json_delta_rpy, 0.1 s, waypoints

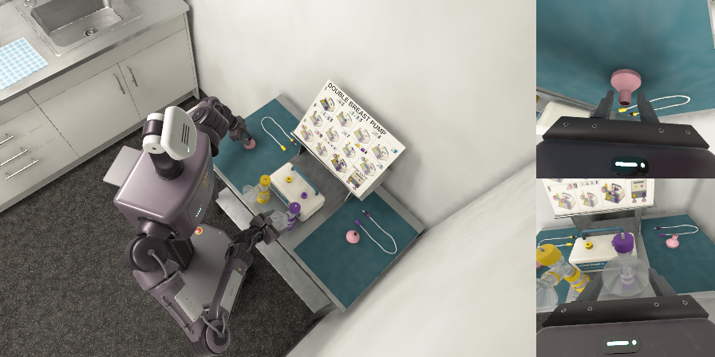R 378 125 191, 43 72 -55, 85 -52 0, 80. L 108 529 49, 56 12 -82, -21 98 0, 42. Base. Camera 396 -375 1553, -8 44 -90, 95 31 7

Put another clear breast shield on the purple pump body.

{"right": {"position": {"x": -2.5, "y": -4.6, "z": -2.7}, "rotation": {"roll": 0.0, "pitch": 0.1, "yaw": -0.1}, "grip": 0.69}, "left": {"position": {"x": 0.1, "y": 0.1, "z": 0.1}, "rotation": {"roll": 0.1, "pitch": 0.4, "yaw": -0.5}}, "base": {"forward": -0.7, "left": 0.5, "turn_left": 0.0}}
